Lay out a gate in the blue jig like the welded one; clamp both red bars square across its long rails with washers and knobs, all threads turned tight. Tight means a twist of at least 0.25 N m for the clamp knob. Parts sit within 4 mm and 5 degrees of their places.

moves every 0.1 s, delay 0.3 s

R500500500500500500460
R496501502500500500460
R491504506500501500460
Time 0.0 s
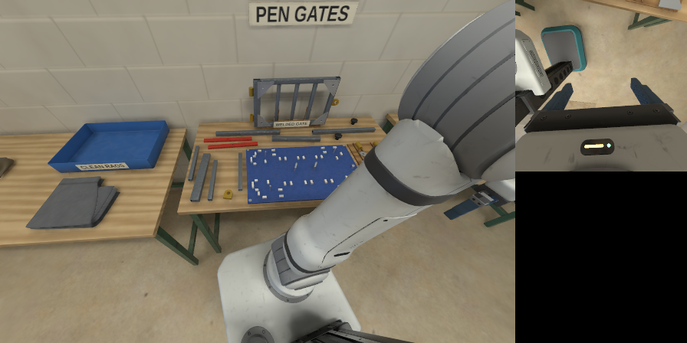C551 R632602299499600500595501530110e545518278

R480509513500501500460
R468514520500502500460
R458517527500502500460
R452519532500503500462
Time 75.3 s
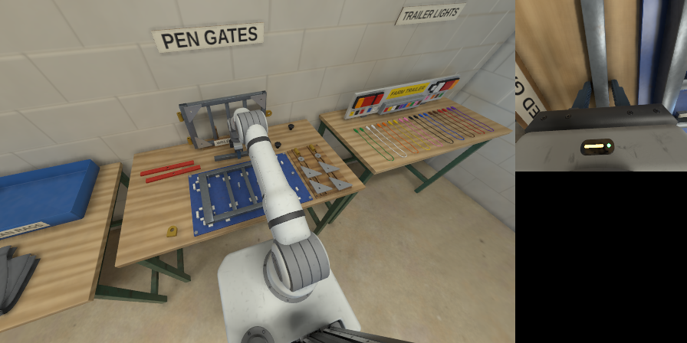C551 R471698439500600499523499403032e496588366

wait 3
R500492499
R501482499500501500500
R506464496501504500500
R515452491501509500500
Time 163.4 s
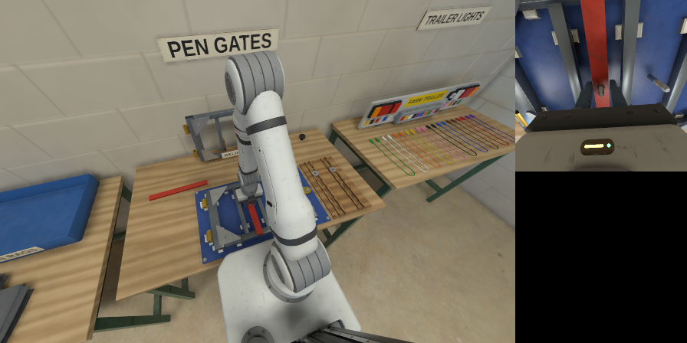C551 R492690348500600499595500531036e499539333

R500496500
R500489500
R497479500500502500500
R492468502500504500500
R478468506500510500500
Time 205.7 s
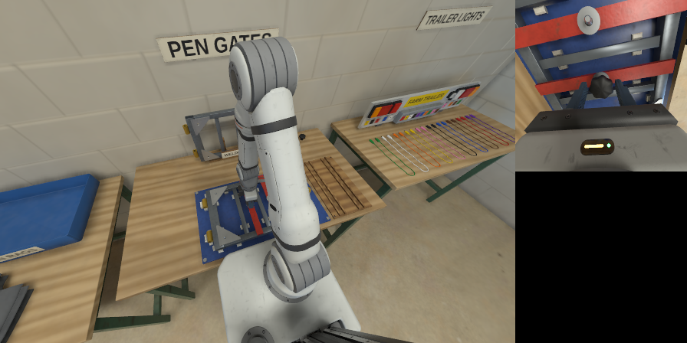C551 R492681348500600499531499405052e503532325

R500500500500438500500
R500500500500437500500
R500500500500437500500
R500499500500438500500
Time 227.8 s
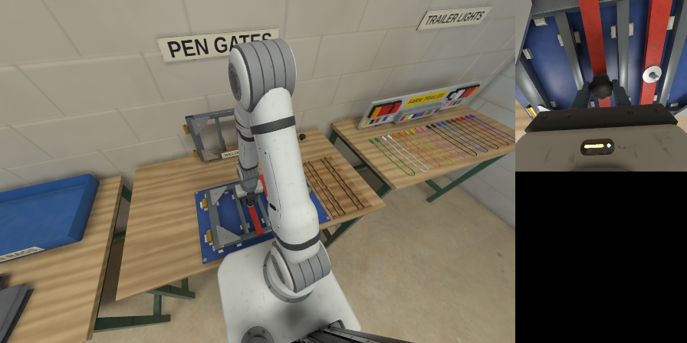C551 R492682348500600499600500506040e502533326

R500500500500557500500
R499500500500556500500
R499500500500554500500
R499500500500551500500
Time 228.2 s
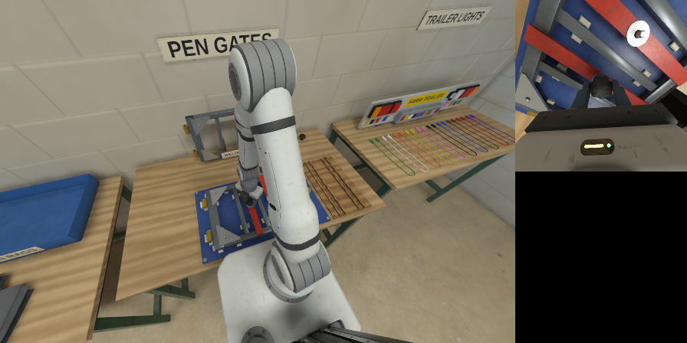C551 R492682348500600499573499432040e502533326

R499500500500546500500
R499499500500540500500
R499499500500526500500
R500499500500512500500
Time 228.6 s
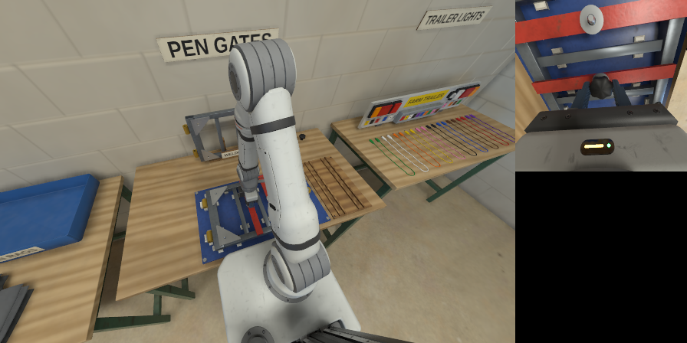C551 R492682348500600499511499401040e502533326

hold
hold
R500499500500503500511
hold
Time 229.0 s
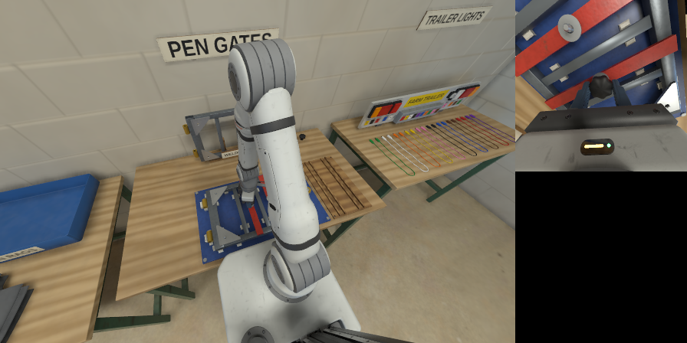C551 R492682348500600499490499400040e502533326

hold
R500499500500502500500
hold
hold
R500498500
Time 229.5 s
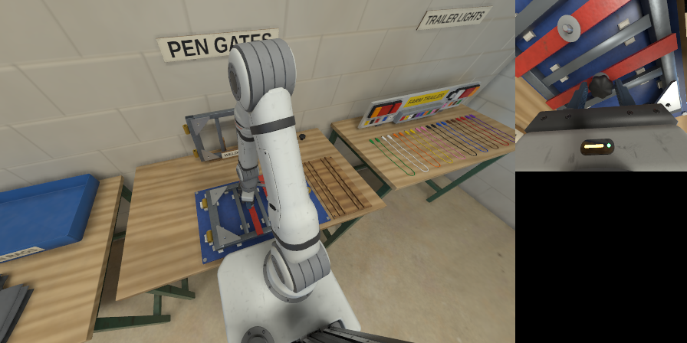C551 R492682348500600499488499401051e502533326

R500493500
R500485500
R501478499
R501478499
R500483500
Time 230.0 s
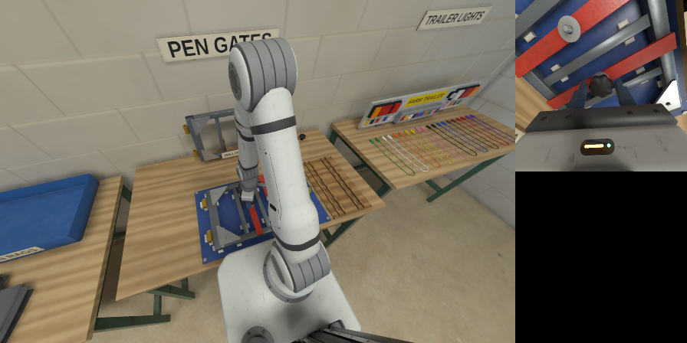C551 R492680348500600499488499401051e503531323

R500491501
hold
R500499500
hold
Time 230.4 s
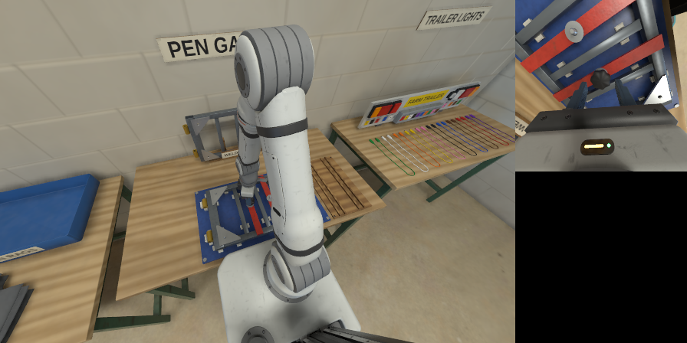C551 R492672348500600499488499401051e506527316

hold
B498500503
B491500514
B481499530
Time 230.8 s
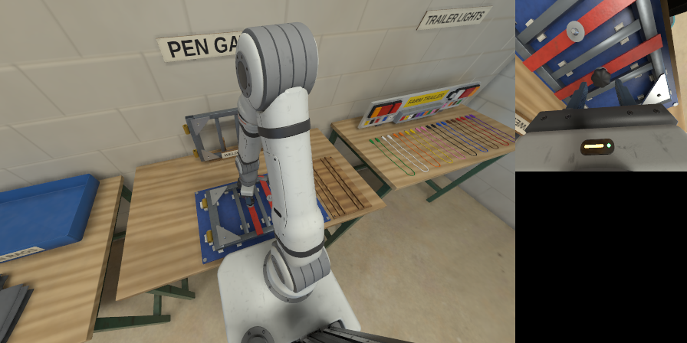C551 R492672348500600499488499401051e507527316

R500499497 B471499549
B462500564
B456499581
R499500500 B452498597
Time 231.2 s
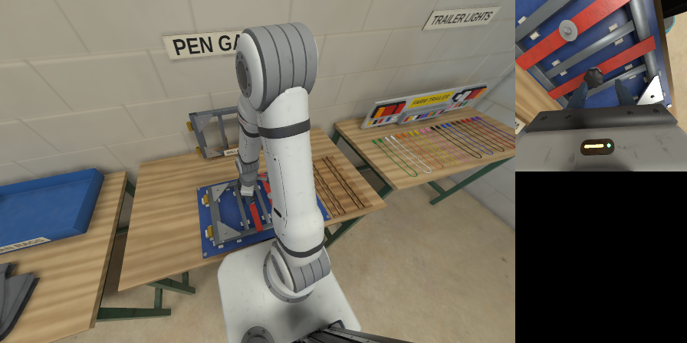C551 R492672348500600499488499401051e506527316

B450498606
R499500500 B450498611
R499500500500499500500 B453497614
R501500499 B459497610
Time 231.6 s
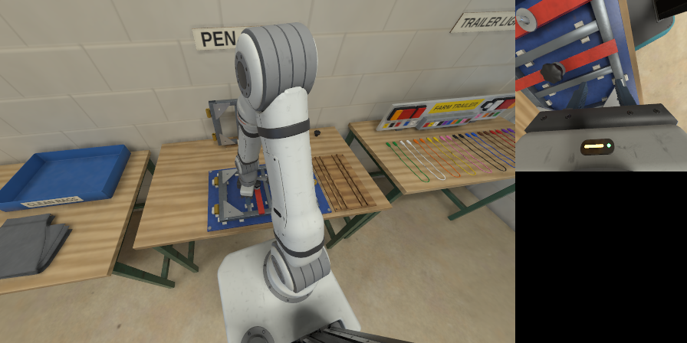C551 R492672348500600499488499401051e506527316

B467497599
B473494579
R503499500 B482494556
R502500501
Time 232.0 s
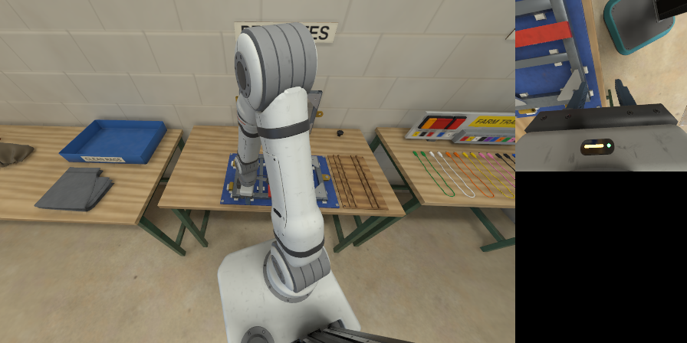C551 R492672348500600499489499401051e508527318

R498501503500501500500 B492493509
R502501503 B483492487
B472494462
R501498496 B464496435
